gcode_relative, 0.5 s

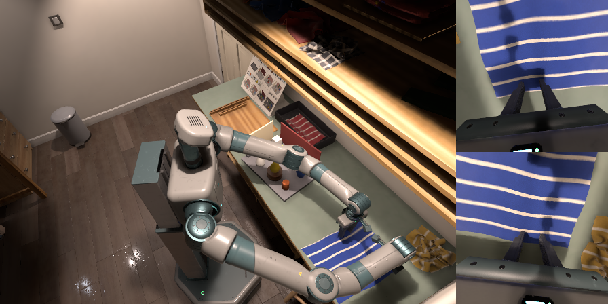R 776 -293 20, 0 0 -100, 90 43 0, 40. L 687 -103 21, 0 0 -100, -90 -43 0, 42. Base. Camera 271 -684 1318, -8 66 -75, 99 -1 -11

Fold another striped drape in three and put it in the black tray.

T1 G91 G1 X0.2 Y-0.5 Z-3.3
T2 G91 G1 X-0.2 Y-1.0 Z-3.3
